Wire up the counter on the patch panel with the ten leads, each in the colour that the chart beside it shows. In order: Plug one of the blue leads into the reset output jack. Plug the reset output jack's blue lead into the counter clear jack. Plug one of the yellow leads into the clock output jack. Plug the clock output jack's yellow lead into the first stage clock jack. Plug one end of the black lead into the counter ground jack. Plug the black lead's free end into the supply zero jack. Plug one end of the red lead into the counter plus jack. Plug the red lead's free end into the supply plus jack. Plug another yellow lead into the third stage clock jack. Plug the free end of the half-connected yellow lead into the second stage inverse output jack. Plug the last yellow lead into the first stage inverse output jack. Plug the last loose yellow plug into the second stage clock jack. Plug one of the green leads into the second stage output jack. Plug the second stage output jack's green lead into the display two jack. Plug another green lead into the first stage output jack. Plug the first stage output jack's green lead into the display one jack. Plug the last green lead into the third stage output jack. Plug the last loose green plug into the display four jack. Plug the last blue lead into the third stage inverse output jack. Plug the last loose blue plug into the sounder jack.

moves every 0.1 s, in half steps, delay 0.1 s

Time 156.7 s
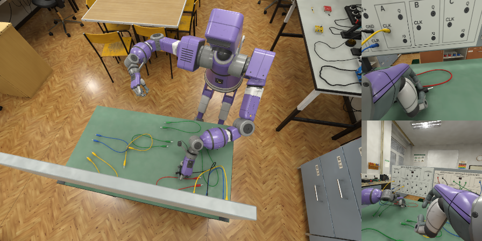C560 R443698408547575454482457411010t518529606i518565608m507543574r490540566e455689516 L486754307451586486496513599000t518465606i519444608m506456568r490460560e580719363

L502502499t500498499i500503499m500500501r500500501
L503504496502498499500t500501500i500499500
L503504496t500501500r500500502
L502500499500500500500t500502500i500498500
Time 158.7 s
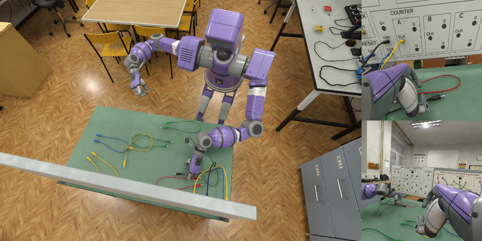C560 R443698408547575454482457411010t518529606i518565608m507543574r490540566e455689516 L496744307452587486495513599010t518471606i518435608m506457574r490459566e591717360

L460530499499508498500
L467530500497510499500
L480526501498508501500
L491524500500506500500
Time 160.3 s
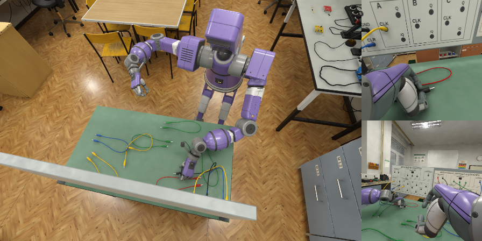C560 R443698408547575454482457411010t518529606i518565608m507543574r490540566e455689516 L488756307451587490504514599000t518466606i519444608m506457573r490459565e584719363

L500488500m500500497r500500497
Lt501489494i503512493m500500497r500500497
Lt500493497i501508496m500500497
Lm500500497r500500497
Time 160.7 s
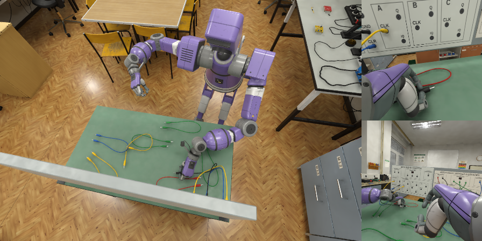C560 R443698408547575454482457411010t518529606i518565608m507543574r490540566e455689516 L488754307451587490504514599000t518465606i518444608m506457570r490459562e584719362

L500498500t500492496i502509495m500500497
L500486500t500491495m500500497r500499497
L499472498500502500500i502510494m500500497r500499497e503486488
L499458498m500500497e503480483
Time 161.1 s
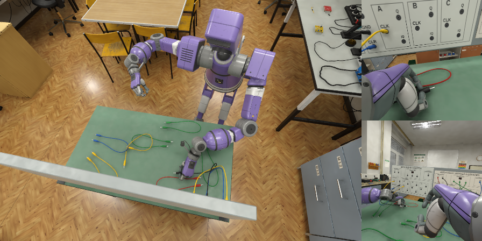C560 R443698408547575454482457411010t518529606i518565608m507543574r490540566e455689516 L488753307451587490504514599000t518466606i519444608m506457566r490459559e584719362

L498456501m500499498r500499498
L500470500
hold
L500500500
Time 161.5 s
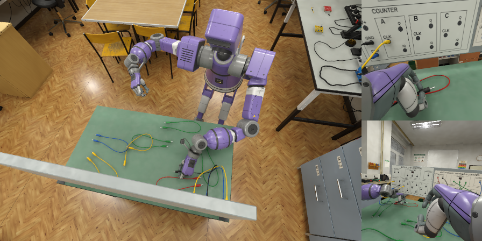C560 R443698408547575454482457411010t518529606i518565608m507543574r490540566e455689516 L488745307451587490505514599001t518466606i518444608m506456563r490458556e584715359

hold
L501496502
L512478512504498503500
L526454523510492506500
L543424530519484513500
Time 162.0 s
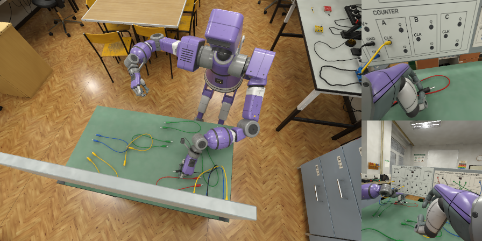C560 R443698408548575454482457411010t518529606i518565608m507543574r490540566e455689516 L489743308451586491504513599001t518466606i518444608m506456563r490458556e586715359

L554400530527476520500t501488494i503512492m500499499r500499500e535486485
L561388520534468526500t501486493i503514491e528478484
L561388506540462527500t501484492i503515490e515478484
L555398494545460529500t502482490i504517488e502478486
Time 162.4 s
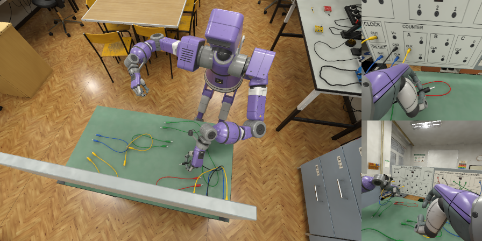C560 R443698408548575454482457411010t518529606i518565608m507543574r490540566e455689516 L499724314440580496487494599001t518465606i518444608m506455563r490457556e593713357

L549410483546458531500t502481488i504519486
L545414474547456533500t502480487i504520485
L544422468546456531500
L540430463543458530500
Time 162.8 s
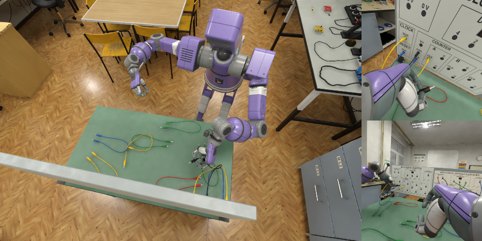C560 R443698408547575454482457411010t518529606i518565608m507543574r490540566e455689516 L509703311423564498464458583001t518465606i519444609m506455562r490457556e592709355

L538434459544458532500e494464483
L539438452544458532500e517448474
L543440446543458530500e519444475
L542444440541460529500e505450482
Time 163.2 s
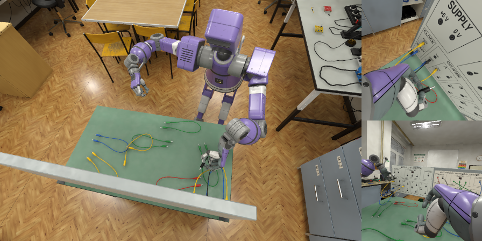C560 R443698408548575454482457411010t518529606i518565608m507543574r490540566e455689516 L517688302411545490457426551001t518465606i519444609m506455562r490457556e591701351

L538448435538462528500e493454486
L532460438530472521500
L528468442521478516500
L512480447511488508500
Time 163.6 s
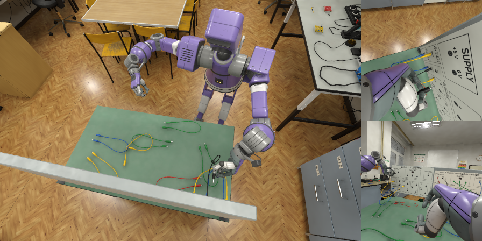C560 R443698408547575454482457411010t518529606i518565608m507543574r490540566e455689516 L527676287408530476466407515001t518465606i519444609m506455562r490457556e591689347

L497494453504496503500
L491500467
L493502481
L497500490t502482489i504518486
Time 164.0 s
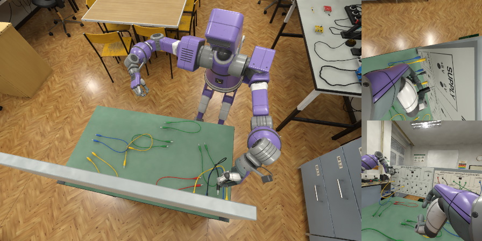C560 R443698408547575454482457411010t518529606i518565608m507543574r490540566e455689516 L527674279408529474468406510001t518465606i519444609m506455562r490457556e589684346

L499500494t502486492i503515490r500500499
Lt501491495i502511493m500500499
L499500498500498500500i502510493
hold
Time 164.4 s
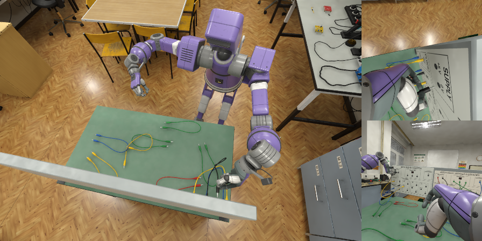C560 R443698408547575454482457411010t518529606i518565608m507543574r490540566e455689516 L526674278408529474468406511001t518465607i519444609m506455562r490457555e588683346

Lm500500501r500500501
hold
hold
hold
L501500497502504499500
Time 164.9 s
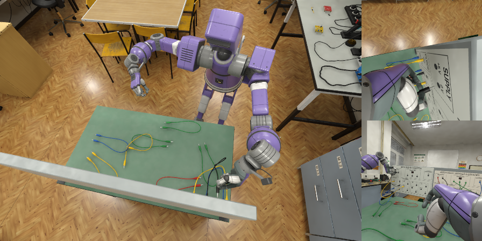C560 R443698408547575454482457411010t518529606i518565608m507543574r490540566e455689516 L526674277408529473468406510001t518465606i518444608m506455563r490457556e588683346

L502500495502508499500
L501498493502510499500
L501498493502508499500
L498500492502504499500
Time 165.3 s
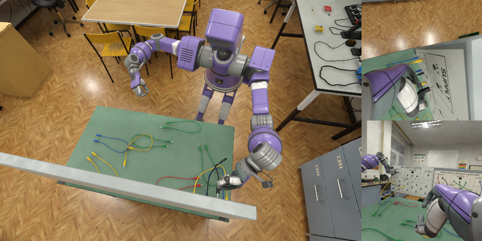C560 R443698408547575454482457411010t518529606i518565608m507543574r490540566e455689516 L527674276407529478468406511001t518465606i519444608m506455563r490457556e587679346

L497500490
L497500490
L498500492
L497500493
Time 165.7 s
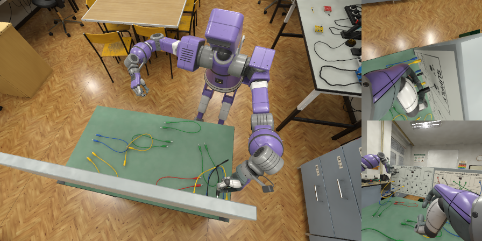C560 R443698408547575454482457411010t518529606i518565608m507543574r490540566e455689516 L526674274407530480468406511001t518465606i519444608m506455563r490457556e586677346

L497500495500498500500
L498500496
L501500497
hold
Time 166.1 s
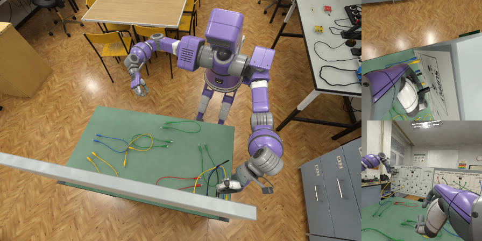C560 R443698408547575454482457411010t518529606i518565608m507543574r490540566e455689516 L526674274407530479467406511001t518465606i519444608m506455563r490457556e586676346

Lt501489494i502512492
L499500498500498500500t502485492i503515490
L499500494498494501500t502481489i503519486
L497496490494490501500t503479487i502521483
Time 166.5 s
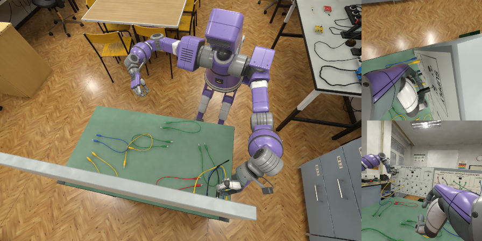C560 R443698408547575454482457411010t518529606i518565608m507543574r490540566e455689516 L526675273407530478467406510001t517465606i521444609m506455563r490457556e586676346

L496498487494488501500t504477485i504523481
L496500482496488502500
hold
L500500491t505477485i505523482
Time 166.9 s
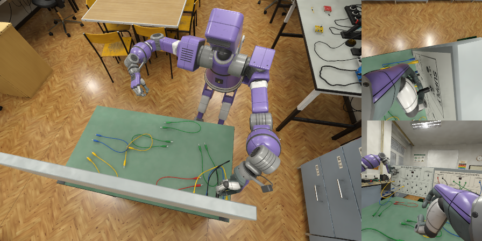C560 R443698409547575454482457411010t518529606i518565608m507543574r490540566e455689516 L525674271409529471467406511001t517465606i519444609m506455563r490457556e585677346

hold
hold
hold
L501500497t505479487i505521484
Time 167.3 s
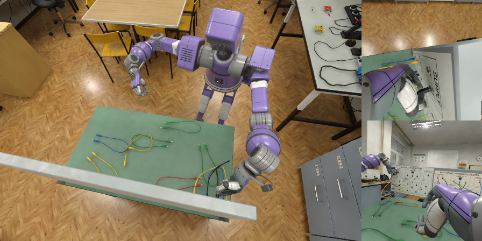C560 R443698409547575454482457411010t518529606i518565608m507543574r490540566e455689516 L525674271409528470467406510001t517465606i519444609m506455563r490457556e585678346

L502500504t502490495i502511494
L502500513502500499500t500501500i500500499
L503500521i500499500
L501500521t499502500i500498500
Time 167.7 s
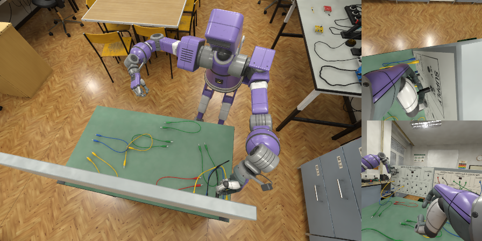C560 R443698408547575454482458411010t518529606i518565608m507543574r490540566e455689516 L525674272409529469467406510001t518465607i518444609m506455563r490457556e586679346

L500502518t499503500i500497500
Lt500505501i499494500m500501503r500501502
Lt500502500i499495499m500501506r500501505
Lr500501505
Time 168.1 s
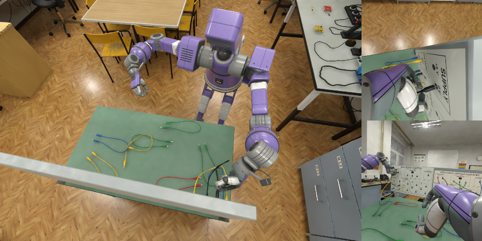C560 R443698408547575454482457411010t518529606i518565608m507543574r490540566e455689516 L526674275409529470467406510007t517469607i518439609m506455564r490457557e587682346

Lt501495499i501506499m500501509r500502508
Lt501495500i501505500
Li501505500
Li500505500
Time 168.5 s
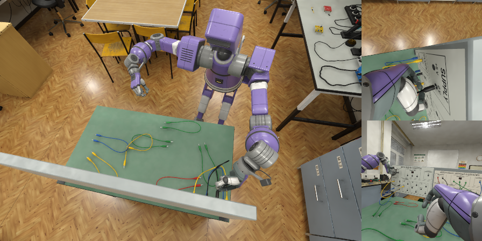C560 R443698408547575454482457411010t518529606i518565608m507543574r490540566e455689516 L526674275409529470467406510001t518465606i519442608m506457574r490460565e587682346

Lt500499500i500505500
Lt500499500i501505500
Lt500502499i500501499
Lt500494497i501507496m500500499r500500499
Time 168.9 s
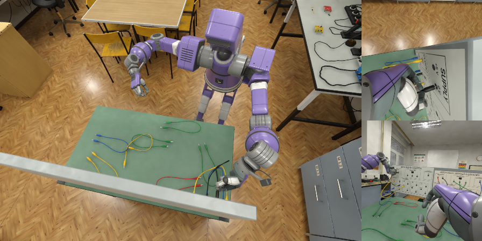C560 R443698408547575454482457411010t518529606i518565608m507543574r490540566e455689516 L526674275409529470467406510000t518464607i519446609m506457574r490460566e587682346

Lt501487493i502513492m500500497r500500497
Lt502483490i504516489
L498500496m500500497r500500497
L497500490t502483490i503516489m500500497r500500497
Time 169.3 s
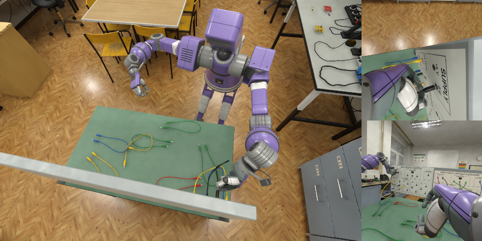C560 R443698408547575454482457411010t518529606i518565608m507543574r490540566e455689516 L526674275409529470467406510000t518463606i519447608m507457572r490460563e587682346

L495500485m500500497
L494500478m500500497r500500497
L497500475i504517488m500500497r500499497
L496502469
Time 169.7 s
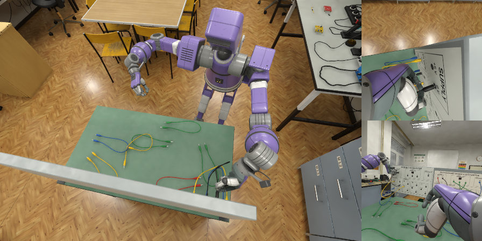C560 R443697409547575454482457411010t518529606i518565608m507543574r490540566e455689516 L525674274409529470467406510000t517462605i519446608m507456568r490459560e586680346

L494502474m500500497r500499498
hold
Lm500500497r500499498
hold
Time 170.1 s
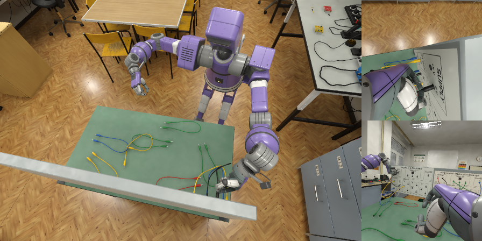C560 R444697410547575454482457411010t518529606i518565608m507543574r490540566e455689516 L525674274409529470467406509000t517462605i519446608m507456565r490458557e585678346

hold
Lm500498499r500499500
R497504490500500500500 L495502476t503485491i504517489
R498508486492502502500 L497502488500498500500t502490495i502511493m500500502r500500502
R498514477481504502500 L499500498t501501501i500499498m500501506r500501505
R497524461466510503500 L498500501501500497500t501508502i499490499m499501510r500503509
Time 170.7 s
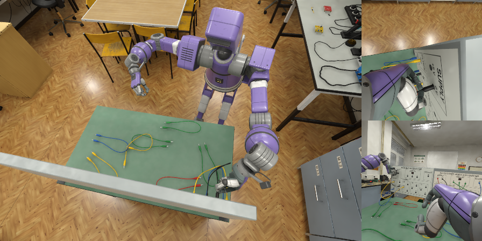C560 R443698408547574452482455413010t518529606i518565608m507543574r490540566e456690516 L525674274409529469466406509000t517462605i519446608m507455563r490457556e585679346

R495536449452518505500 Lt500510503i498489500m499501509
R495540449445526506500 L498500501t500510503i498490501r500501505
R498542450444534504500 L502500504t500504500i499496501m500500502r500500502
R503540454450542502500 L512498512t500500499i499500500m500500501
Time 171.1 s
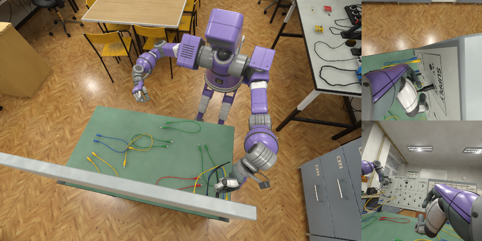C560 R442704398537556426474429434010t518529606i518565608m507543574r490540566e462706514 L524674274410531469465407509009t518471608i518436608m506457573r490460565e585679346

R507538454455550499500 L526494521i500501500
R508536456464554495500 L545488538t500499499
R509534458472558489500 L559486554500502500500e551538500
R509534458486560480500 L577488567495506498500e583540502
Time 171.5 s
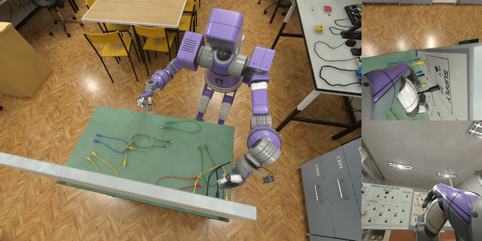C560 R442711387508527404457414472010t518529606i518565608m507543574r490540566e485735501 L530673279410530469465407509010t518471607i517435608m506457574r490460566e589683346

R508530461498558472500 L586494574488510497500e617534508
R505526464513548467500e496506482 L586506574477520493500e638528520
R503528470524536462500 L579518568466530490500e647522534
R499530474536520459500 L568524558458538487500e633520545
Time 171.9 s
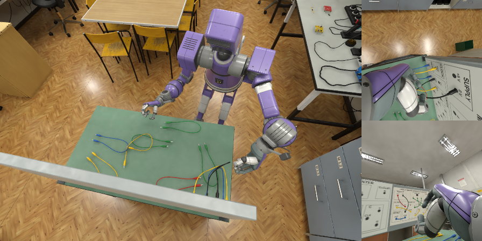C560 R443717379473526407436424497010t518529606i518565608m507543574r490540566e500745489 L547671294409530472464409521010t518471606i517435608m506457574r490460566e612691348

R497530475543504455500 L562526550455542484500
R495530476549486459500 L557524544452542483500
R495530480547470464500 L549524538453540485500
R495526485543458470500 L545522534451542486500
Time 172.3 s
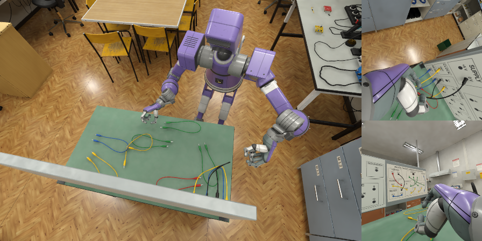C560 R443724373482559421416449480010t518529606i518565608m507543574r490540566e476738486 L560677306407534488465426558010t518471606i517435608m506457574r490460566e636696359

R496524487537450476500 L544520532451542486500
R499524489531444481500 L542520531451540486500
R500526491524438484500 L539520530451540486500
R499526494516440488500 L535520527454538487500
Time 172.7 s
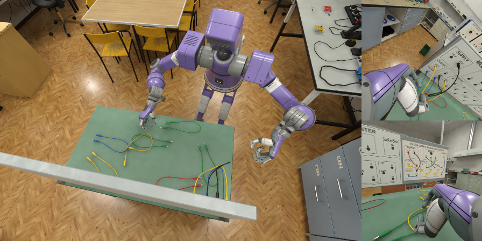C560 R444731371518579442424474440010t518529606i518565608m507543574r490540566e450716488 L569681314410543501481456588010t518471606i517435608m506457574r490460566e651700373

R497522495511446490500 L534520524458536487500
R496522497506452495500 L534518524458534487500
R497520499503456496500 L536518529456536488500e491552537
R502518499499464498500 L539522535453538485500
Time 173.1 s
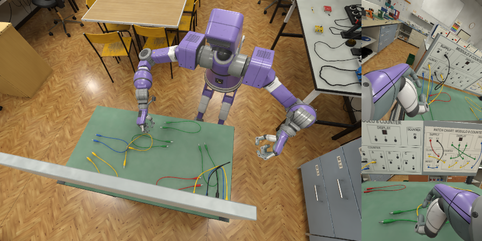C560 R445737371542583464453485413010t518529606i518565608m507543574r490540566e439695485 L577686320416554509503489599010t518471606i517435608m506457574r490460566e654708383

R504510498497480499500 L545524538450540484500
L549524541451540486500
L556526547451540486500
L556526548455538484500
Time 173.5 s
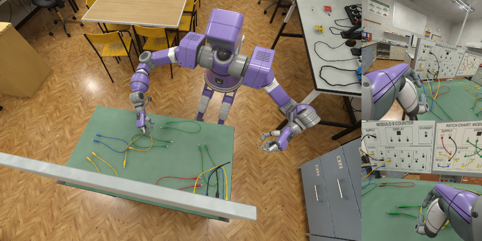C560 R445739371549582471468485406010t518529606i518565608m507543574r490540566e439698482 L586691328426566510531522592010t518471606i517435608m506457574r490460566e652719393

L554524547463532487500
L545520538473524491500
L523512520487514495500
L507504505
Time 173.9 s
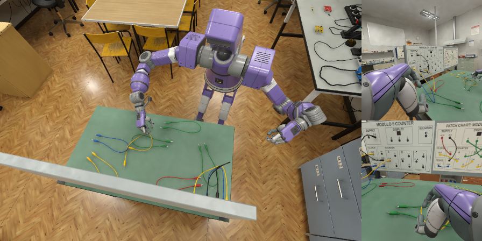C560 R445739371549582471468485406010t518529606i518565608m507543574r490540566e439698482 L598696338434575505553541574010t518471606i517435608m506457574r490460566e649726401

hold
hold
B500500502
B500502511
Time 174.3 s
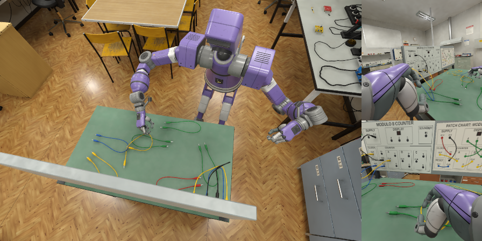C560 R445739371549582471468485406010t518529606i518565608m507543574r490540566e439698482 L599697338435575506555542572010t518471606i517435608m506457574r490460566e649726401

B500505526
B500507541
B500509555
B500511565
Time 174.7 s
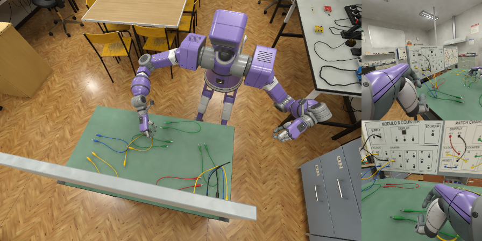C560 R453739363551582474475485404010t518529606i518565608m507543574r490540566e439698473 L608697340434576501550542576010t518471606i517435608m506457574r490460566e655726406

B500511569
B500511571
B501511567
B501510560
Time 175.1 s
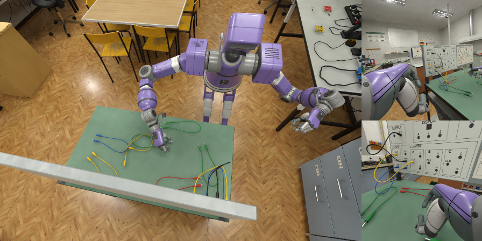C560 R479739341555582485495485401010t518529606i518565608m507543574r490540566e443698446 L635697351435575488534542584010t518471606i517435608m506457574r490460566e667726425

R500500500 B500508549
B500506536
B500503519
hold
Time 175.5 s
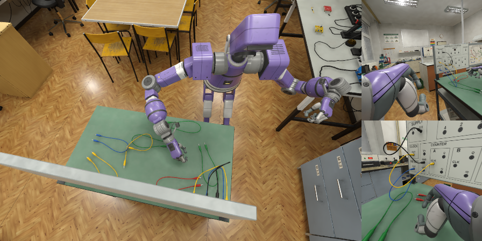C560 R501739329556582493510485402010t518529606i518565608m507543574r490540566e449698427 L654697362438575478520542588010t518471606i517435608m506457574r490460566e674726440

hold
hold
hold
hold
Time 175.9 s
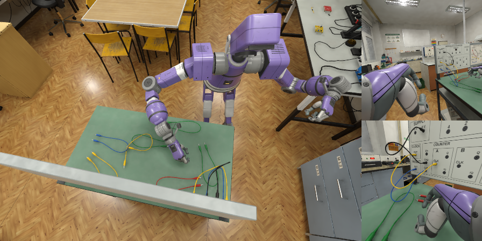C560 R502739328556582494510485402010t518529606i518565608m507543574r490540566e450698426 L655697362438575478520542589010t518471606i517435608m506457574r490460566e675726441

R508506474
R517514448
R525520430
R527524422
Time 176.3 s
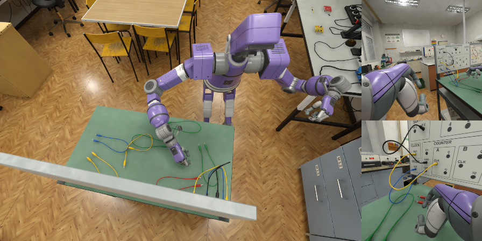C560 R504740323557582494511485402010t518529606i518565608m507543574r490540566e453704421 L655697363438576478520542589010t518471606i517435608m506457574r490460566e675726441

R527526422
R525530430
R521532442500500500500
R515532458
